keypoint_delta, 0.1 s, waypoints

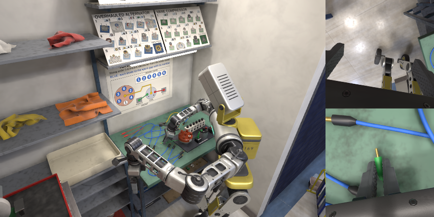R 5 1028 1205, -39 92 -6, -15 0 99, 11. L -124 774 640, 0 100 0, 5 0 100, 110. Base. Camera 1043, 0 52 86, 100 1 0

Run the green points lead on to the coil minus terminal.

R500499500499500511502500490 L500500500 B500500500
